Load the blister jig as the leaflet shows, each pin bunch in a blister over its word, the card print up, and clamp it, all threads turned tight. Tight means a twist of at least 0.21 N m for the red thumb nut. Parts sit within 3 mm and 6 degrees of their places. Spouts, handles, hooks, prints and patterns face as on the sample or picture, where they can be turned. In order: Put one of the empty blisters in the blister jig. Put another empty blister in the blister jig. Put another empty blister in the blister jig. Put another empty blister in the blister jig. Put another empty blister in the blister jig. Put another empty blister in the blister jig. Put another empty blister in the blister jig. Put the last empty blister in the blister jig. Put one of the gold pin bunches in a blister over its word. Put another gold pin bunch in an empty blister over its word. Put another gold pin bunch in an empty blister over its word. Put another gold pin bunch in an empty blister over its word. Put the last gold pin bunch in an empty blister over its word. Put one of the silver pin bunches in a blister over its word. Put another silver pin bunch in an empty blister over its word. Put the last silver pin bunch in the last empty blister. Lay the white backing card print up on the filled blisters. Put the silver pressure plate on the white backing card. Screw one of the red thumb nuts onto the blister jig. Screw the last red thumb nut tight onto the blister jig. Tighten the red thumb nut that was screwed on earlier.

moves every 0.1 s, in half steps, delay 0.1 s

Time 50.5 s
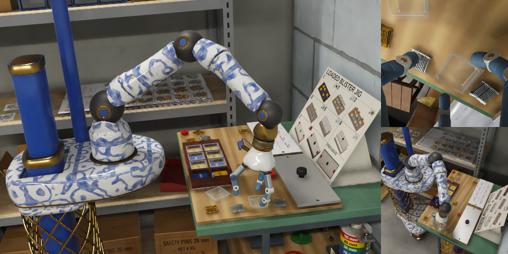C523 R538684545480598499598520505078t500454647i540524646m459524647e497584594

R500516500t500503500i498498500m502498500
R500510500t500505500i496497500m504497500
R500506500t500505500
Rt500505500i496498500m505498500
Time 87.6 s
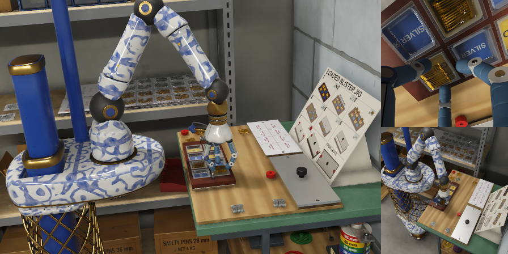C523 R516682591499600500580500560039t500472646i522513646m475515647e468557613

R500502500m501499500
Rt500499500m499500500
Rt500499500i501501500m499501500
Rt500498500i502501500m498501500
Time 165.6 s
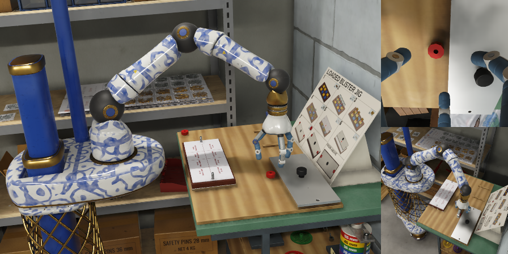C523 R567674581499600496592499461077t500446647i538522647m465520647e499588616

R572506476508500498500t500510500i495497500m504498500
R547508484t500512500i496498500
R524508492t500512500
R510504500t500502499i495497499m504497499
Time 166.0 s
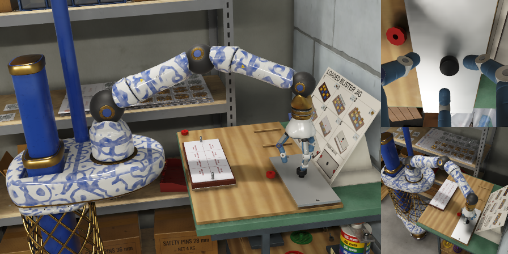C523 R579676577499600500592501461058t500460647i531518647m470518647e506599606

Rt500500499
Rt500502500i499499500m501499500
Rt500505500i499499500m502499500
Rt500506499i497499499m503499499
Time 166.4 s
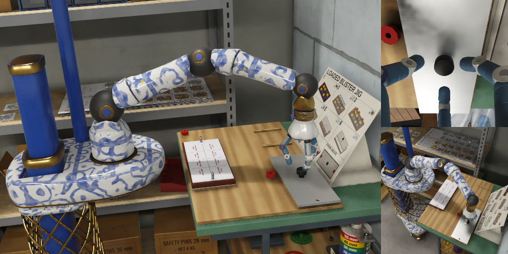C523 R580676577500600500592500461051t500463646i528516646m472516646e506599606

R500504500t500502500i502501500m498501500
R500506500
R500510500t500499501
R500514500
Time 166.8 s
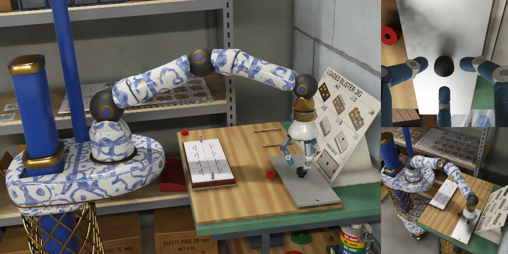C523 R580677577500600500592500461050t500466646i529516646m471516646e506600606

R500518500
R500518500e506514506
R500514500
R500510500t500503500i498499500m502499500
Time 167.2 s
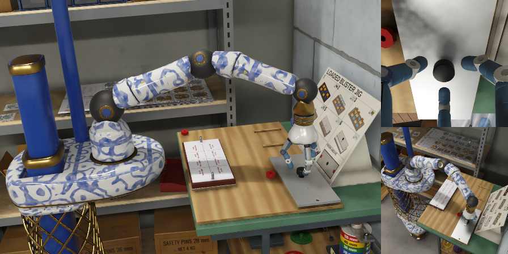C523 R580681577500600500592500461052t500466647i529517646m471517646e507602607

R500508500t500509500i493496500m507496500
Rt500512500i490494500m510495500
R500502500t500512500i490494500m510494500
Rt500511500i490494500m510494500
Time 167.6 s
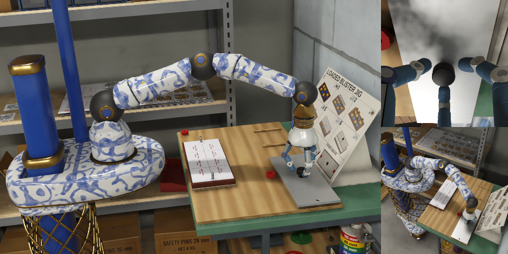C523 R580682577500600500592500461034t500476647i522513647m478513647e507603607

Rt500501500i496498500m500501500
Rm499500499
Rt500512495i488493494m514491493
Rt500522489i478487486m526484485
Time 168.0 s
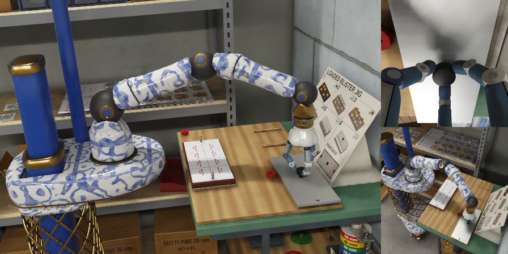C523 R580682577500600500592500461027t500479647i517510647m480512647e507603607

R500496500t500522489i477487485
R500490500i478487486
R500478500t500521489i477486485m526484484
R498462499t500524487i474485482m528482481
R493450503t500526485i471483479m531480478
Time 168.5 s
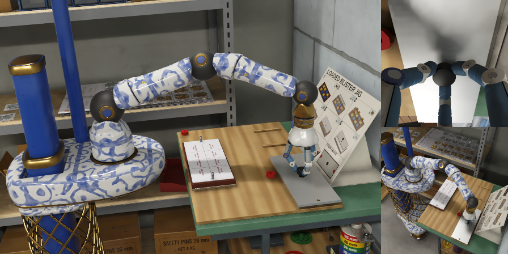C523 R580680577500600500592500461024t500481647i516509646m482512646e506601607

R486442507t500527484i470483477m532479477
R468448515
R452460521i470483478
R438474528
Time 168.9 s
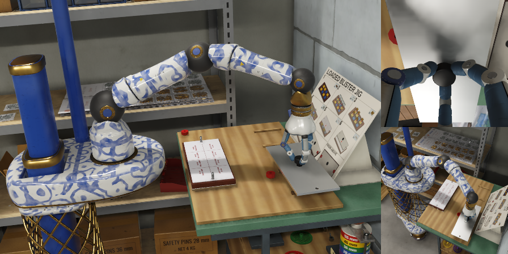C523 R576671579500600500592500461024t500481646i516509646m482512646e501591612

R427486533
R419492537
R417494538e448446545
R417492538
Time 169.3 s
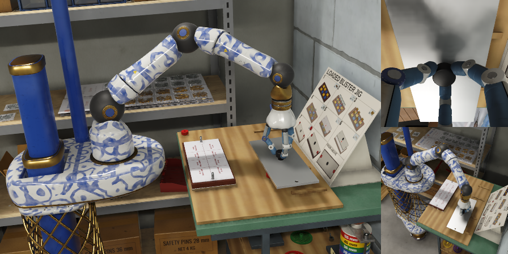C523 R560669586501600500592499461024t500481646i516509646m482512646e490578621

R419494537t500527485m531478477
R419494537
R420494535
R419492537501498503500
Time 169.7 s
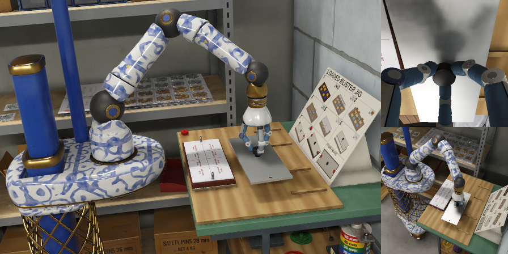C523 R543669594501600500592499461024t500481647i516509646m482512646e477567627

R419492537
R418494536
R420494535e435466507
R423494535
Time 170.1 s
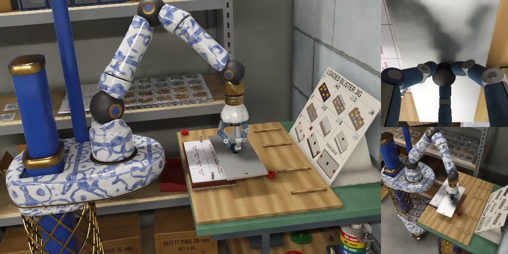C523 R525669601500600500592500462024t500481647i516509646m481512646e463558628

R429494534
R438496528i470484478m531477476
R448498523
R462498517
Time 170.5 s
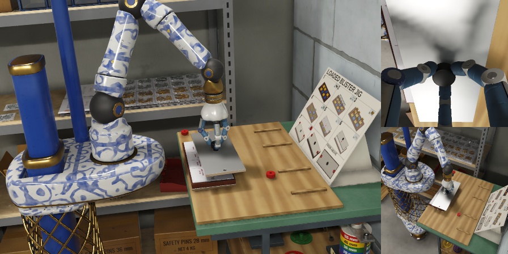C523 R511669608500600500592500462024t500481647i516509646m481512646e451553625

R473498511
R484498506
R491496506
R495494504
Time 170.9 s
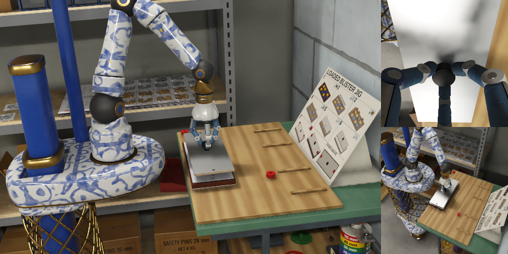C523 R506670610500600500592500461024t500481647i515509646m481511646e448552624

hold
hold
hold
R500496500
R500498500
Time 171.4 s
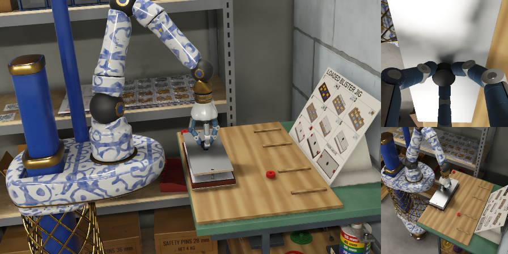C523 R505670610499600500592501462024t500481647i515509646m481511646e448552624

R500502500498502499500
R500504500
R499508502
R500512500
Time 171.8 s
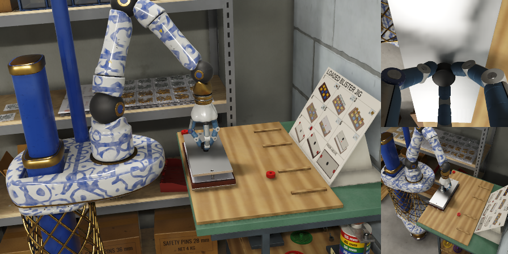C523 R505672611500600500592500461024t500481647i515509646m481511646e449552625

R500512500
R500508500
R501502498
R503498499
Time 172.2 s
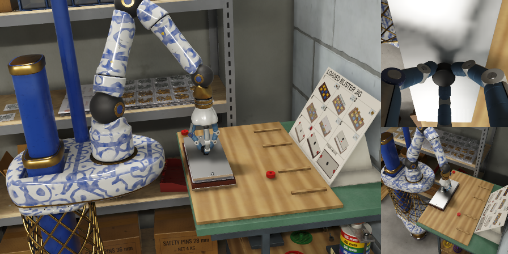C523 R505675611500600500592500461024t500481647i515509646m481511646e452553626

R502498501
R498498503
R494496501
R494496498
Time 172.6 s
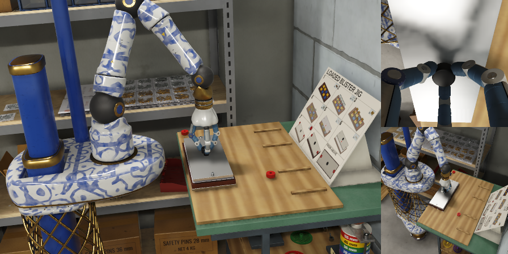C523 R505675611500600500592500461024t500481647i515509646m481511646e452554627

R498496496
R501498496
R501498496
R501500498t499527485i471483479m531477476
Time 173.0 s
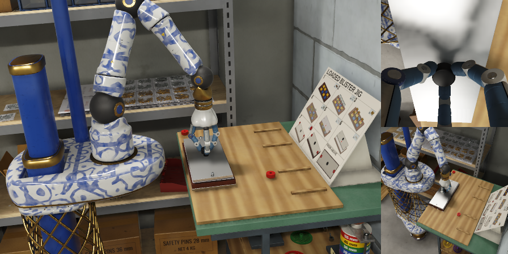C523 R505676610500600500592500461024t500481647i515509646m481511646e452554627

R500500500
R500506500t499521489i478487485m525482483
Rt500508497i492495496m509493496
Rt500499500i500501500m500501500
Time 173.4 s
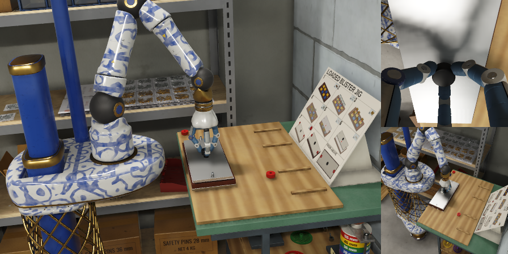C523 R506677611500600499592500461025t500480647i516509646m481511647e453554627

Rt500499500i501501500m499501500
Rt500498500m499500500
Rt500498499i501501499m498500499
Rt500494499i505503499m495502499
Rt500490500i511506500m491505500
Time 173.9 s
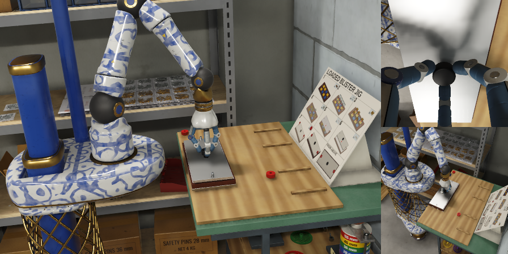C523 R505677610500600500592500461032t500476646i519511646m478513646e453554627

Rt500492500i509505500m494504500
Ri505503501m497502500
hold
hold
R499490502
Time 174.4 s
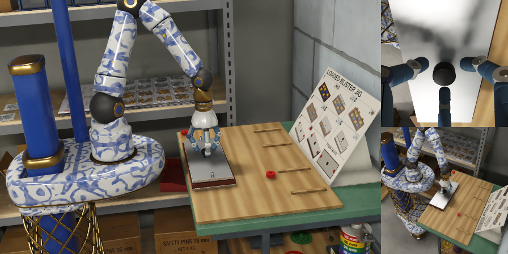C523 R505677610500600500592500461048t500468647i528516647m472516646e453554627

R498480506500496500500
R494474520502484501500
R490472537502470501500
R484480556500452500500
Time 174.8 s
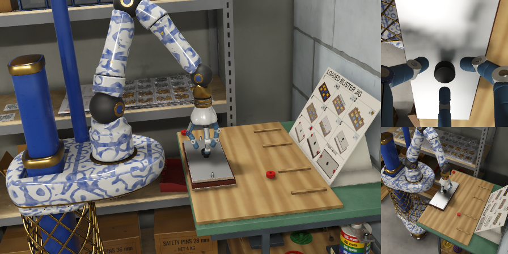C523 R504673614500600500595500468048t500468647i527516647m472516646e448552624

R478492572500442500500
R475498580500436500500e478496504
R476500582500434500500
R476500582502434501500
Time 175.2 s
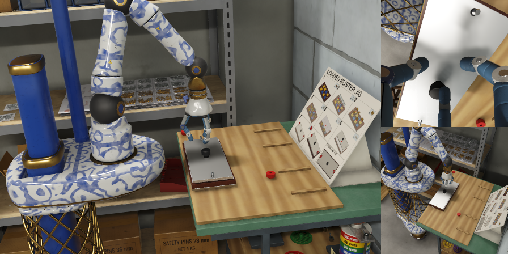C523 R500671629500600499599500511048t500468647i527516647m472516646e443550624

R476500582502432501500
R477500581502434501500
R477500581502434501500
R476498582502434501500
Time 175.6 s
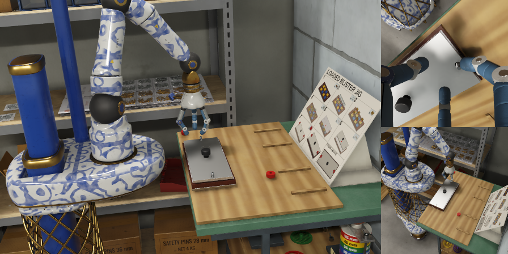C523 R495671646500600499583500556048t500468647i527516647m472516646e441551627

R474498581502434501500
R475500580502434501500
R476502578502434501500
R477502576502436501500e494512530
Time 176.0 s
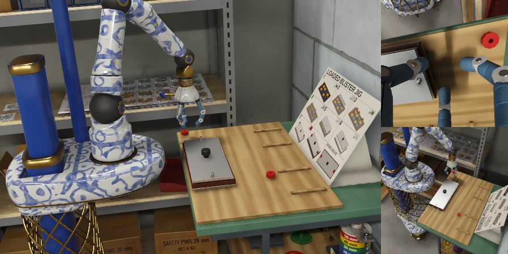C523 R489671664500600499546501589048t500468647i527516647m472516646e440553632

R479504570502440501500
R483514554502454501500
R489528534502468501500
R494538515502484501500
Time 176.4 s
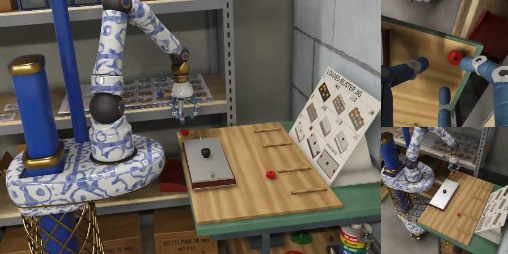C523 R485674677500600499508501600048t500468647i527516647m472516646e441556639

R498542506
R499536504501500498500
R499524509
R498510506
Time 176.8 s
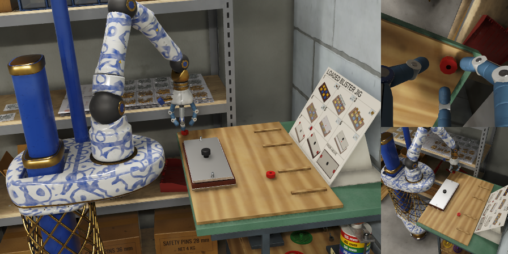C523 R484682679500600500503500600048t500468647i527516647m472516646e443559644

hold
hold
hold
R502504497500496500500
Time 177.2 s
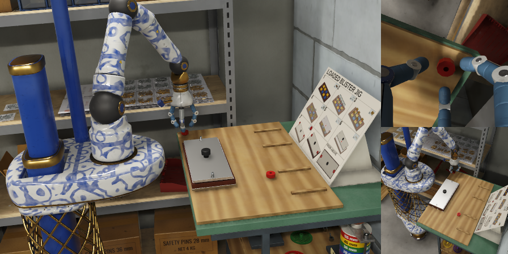C523 R484682680500600500503500600048t500468647i527516647m472516646e443559644

R503508495500490500500
R502514501500484500500
R500520510500480500500
R502520511500484500500
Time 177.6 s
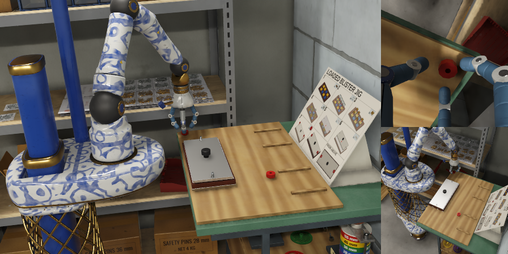C523 R485685680500600500495500600048t500468647i527516647m472516646e445561646

R502518504500490500500t500503500i497498500m502499500
R500512500t500508500i493495500m507496500
R500508500t500512500i489494500m510494500
Rt500512500i489494500m510494500
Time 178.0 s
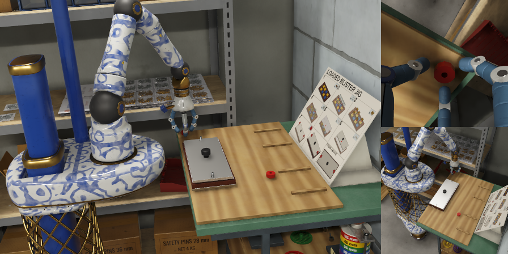C523 R485688681500600500488500599039t500473647i523513647m476514647e447562648

Rt500505500i495497500m509494500
Rt500502500i498498500m502499500
Rt500503498i495497497m504498497
Rt500505498i493497497m504498497
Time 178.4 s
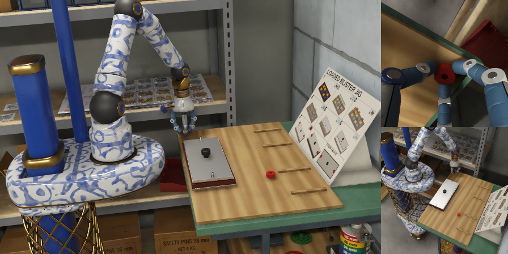C523 R485688681500600500489500599026t500479647i518510648m481511647e447562648

Rt500504498i494497497
R500490500
R499478497m505497498
R501460488
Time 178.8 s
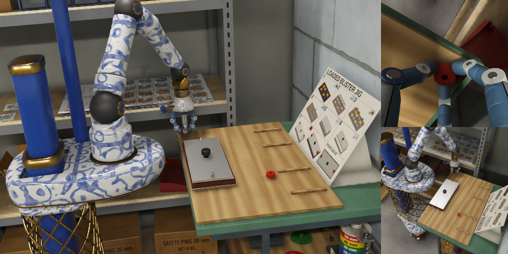C523 R485687681500600500489500599025t500480646i517510647m481511646e446561646

R503446481500498500500
R505442482500492500500
R506450487499482502500t500505498i494497497m506497497
R508466484499468502500i493496497m507496497e494486477
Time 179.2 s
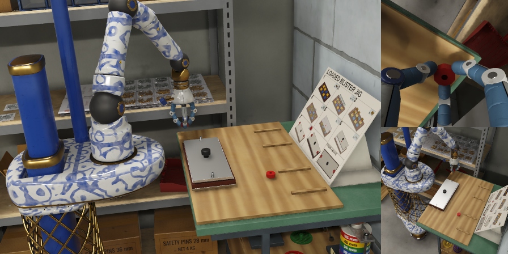C523 R485676677500600500484500599025t500480646i517510647m481511646e443556638

R513482477500454500500
R515492471500446500500
R517498468500442500500
R516500465500440500500
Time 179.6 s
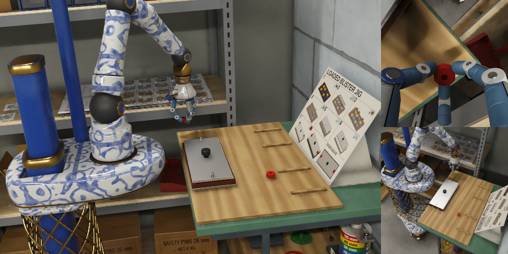C523 R488673672500600500452500588024t500480646i517510647m482511646e444554633

R516500462499438502500
R515500460499438502500
R516500458500438500500
R518498456500438500500
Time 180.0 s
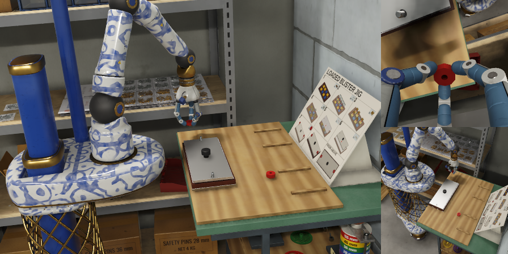C523 R492673664500600500418500558024t500480646i517510647m482511646e447552628

R519498457500438500500
R518500459500438500500
R516500458500440500500
R515500460500444500500
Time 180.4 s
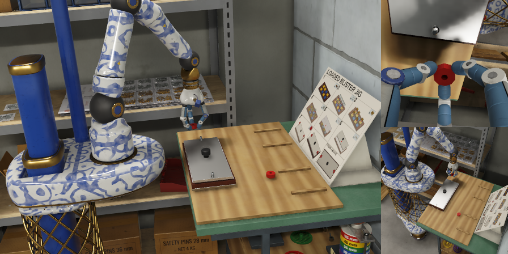C523 R496673655500600500401500515024t500480646i517510647m482511646e449552623

R514502466500450500500
R511502476500462500500e501500496
R507502486500476500500
R502500494
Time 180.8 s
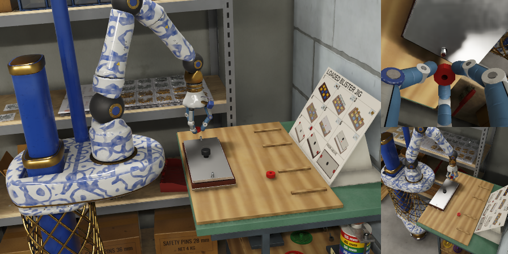C523 R499673649500600500401500483024t500480646i517510647m482511646e450551621

hold
hold
R500500500
R501500498
R505502496
